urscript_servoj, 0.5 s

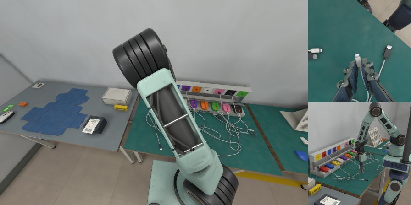R joints -54 42 -33 134 42 26 110, 305 96 69, -11 -14 -98, -82 57 1, 11. Torso joints 436. Base. Camera -3 146 769, 64 9 -76, 14 -99 0
servoj([-0.9431, 0.7251, -0.5752, 2.3357, 0.7405, 0.4457, 1.9263])
rq_move(235)
set_torso([0.436])
set_base([0.000, 0.000, 0.0000])

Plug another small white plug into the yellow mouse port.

servoj([-0.8225, 0.7040, -0.5033, 2.2550, 0.4770, 0.3493, 1.4761])
rq_move(255)
